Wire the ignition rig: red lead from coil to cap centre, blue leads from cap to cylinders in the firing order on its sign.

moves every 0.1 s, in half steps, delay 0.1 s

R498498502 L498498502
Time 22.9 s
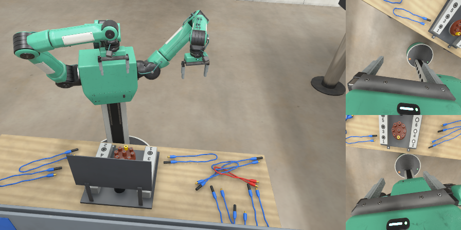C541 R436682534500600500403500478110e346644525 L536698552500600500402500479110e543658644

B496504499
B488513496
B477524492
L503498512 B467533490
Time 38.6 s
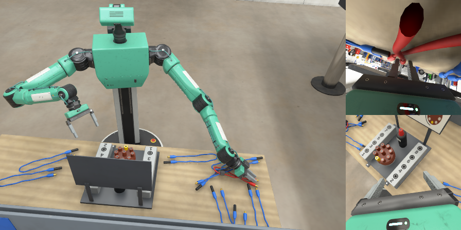C541 R401748498541582460430499428110e296734548 L621799466578554470525517595023e555756572

L484506498498490500500
L482508498498488502500
L480508500500488502500
L480510500500490502500
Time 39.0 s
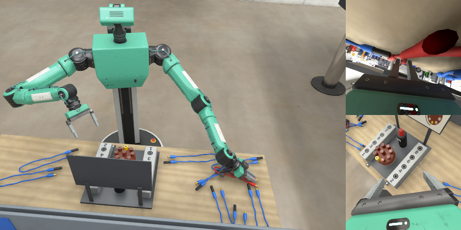C541 R401747498541582460430499428110e296734548 L621799466582552476518517597020e551755568

hold
hold
hold
L482514498499496508500
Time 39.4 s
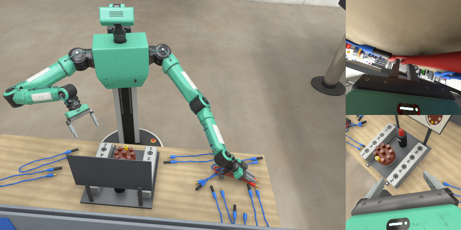C541 R401747498541582460430499428110e296734548 L620799466583551478515517597020e550755567

L480518498499494510479
L478518497
hold
hold
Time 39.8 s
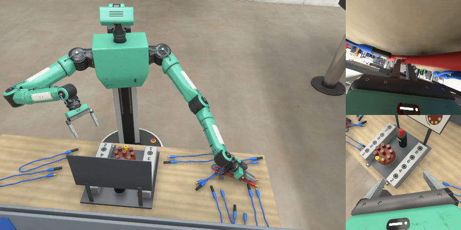C541 R401747499541582460430499428110e296734548 L620799466583552481512517598015e549754565

hold
hold
L481502494498500514500
L479484493500500520500
L478456495501502524500
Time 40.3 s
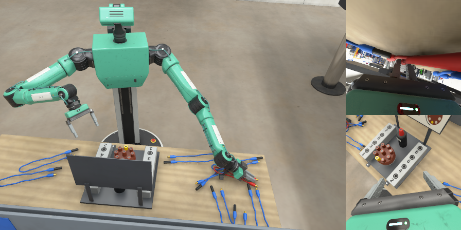C541 R401747498541582460430499428110e296734548 L619799466582554481511517598015e549754565

L484428502503500523500
L475416507505500527500
L467416506506500531500
L461418505506502533500
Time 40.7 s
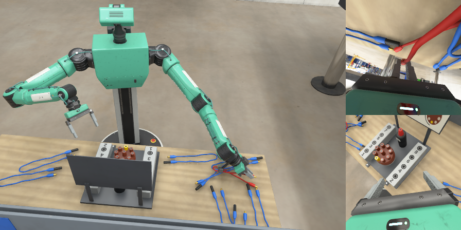C541 R401747498541582460430500428110e296734548 L614787465571568482509516598015e553750566

L455418505508502533500
L453418504508502533500
L451416506508502531500
L451416506509502529500
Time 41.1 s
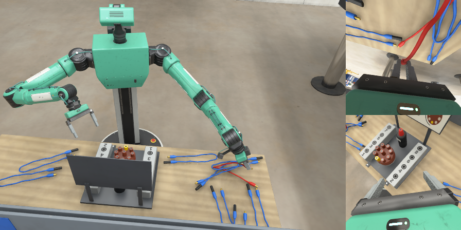C541 R401748498541582460430500428110e296734548 L605768466551585486506512599015e554740562

L451416506509502527500
L453416506509502525500
L453414506507504523500
L453414506507504523500
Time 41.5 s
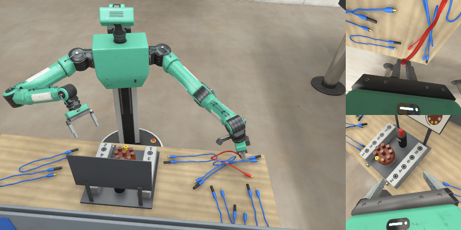C541 R401748498541582460430499428110e296734548 L596753467536593491506507600015e553731558

L453414506508504521500
L455414509508504519500
L455416509508504517500
L463432508507504513500
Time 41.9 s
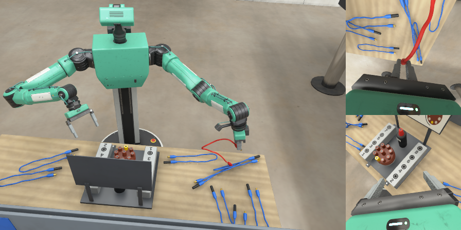C541 R401748498541582460430499428110e296734548 L587736468521598495508503600015e549718553

L473450505503504508500
L487474505502502504500
hold
hold
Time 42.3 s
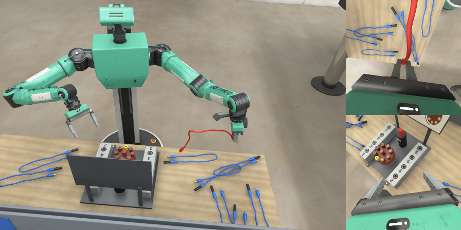C541 R401748498541582460430500428110e296734548 L581725469515599498510501599015e545708551

hold
hold
hold
hold
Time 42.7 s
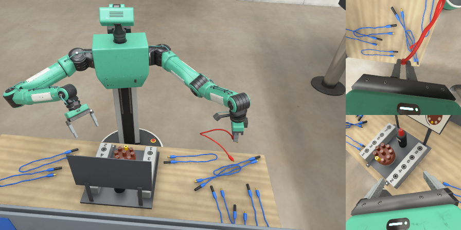C541 R401748498541582460430500428110e296734548 L582725469515599498510500599015e545708551

hold
L497500506
hold
hold
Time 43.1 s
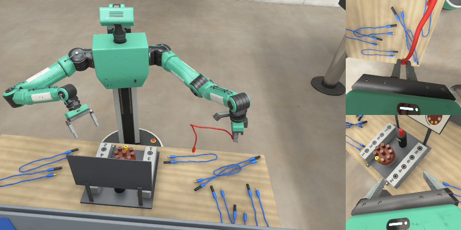C541 R401748498541582460430500428110e296734548 L581725469515599498510500599015e546709551

hold
hold
hold
hold
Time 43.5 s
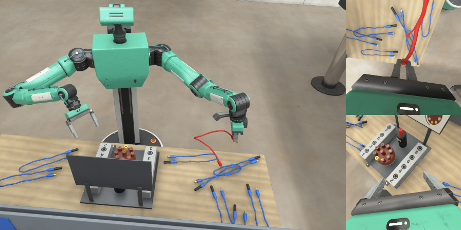C541 R401748498541582460430500428110e296734548 L581725469515599498510500599015e546709551

hold
hold
hold
hold
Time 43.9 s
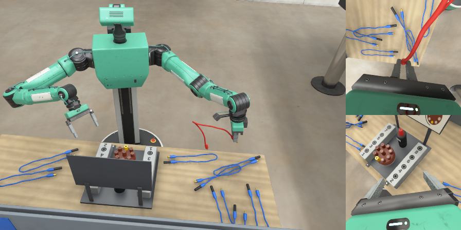C541 R401748498541582460430500428110e296734548 L581725469515599498510500599015e546709551

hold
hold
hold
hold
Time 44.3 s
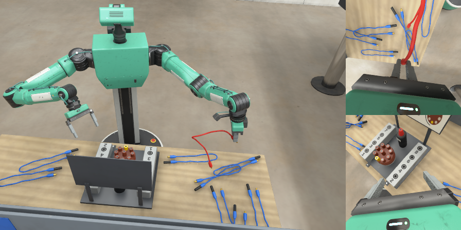C541 R401748498541582460430500428110e296734548 L581725469515599498510500599015e546709551

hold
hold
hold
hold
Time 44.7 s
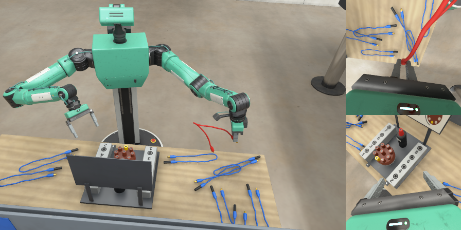C541 R401748498541582460430500428110e296734548 L581725469515599498510500599015e546709551

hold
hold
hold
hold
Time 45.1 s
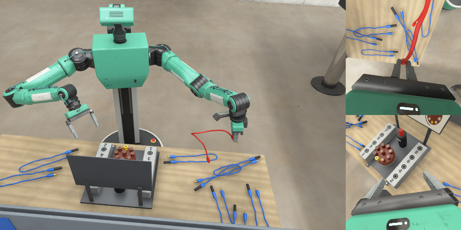C541 R401748498541582460430500428110e296734548 L581725469515599498510500599015e546709551

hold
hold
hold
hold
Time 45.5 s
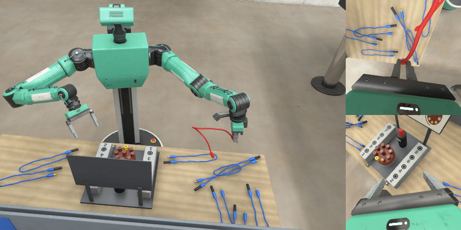C541 R401748498541582460430500428110e296734548 L581725469515599498510500599015e546709551

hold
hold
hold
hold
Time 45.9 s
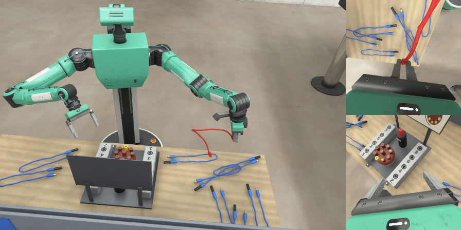C541 R401748498541582460430500428110e296734548 L581725469515599498510500599015e546709551

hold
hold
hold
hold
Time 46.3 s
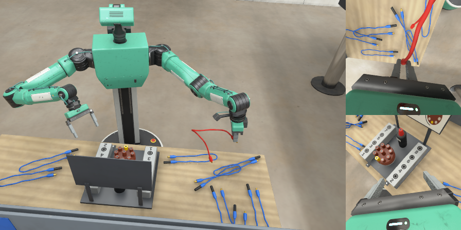C541 R401748498541582460430500428110e296734548 L581725469515599498510500599015e546709551

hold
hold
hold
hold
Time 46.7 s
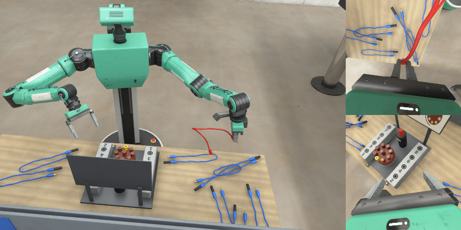C541 R401748498541582460430500428110e296734548 L581725469515599498510500599015e546709551

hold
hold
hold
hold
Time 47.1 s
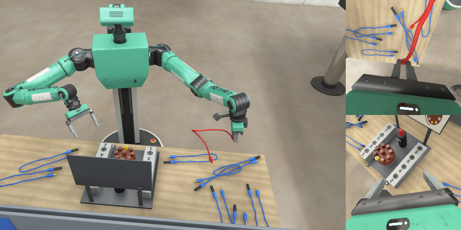C541 R401748498541582460430500428110e296734548 L581725469515599498510500599015e546709551

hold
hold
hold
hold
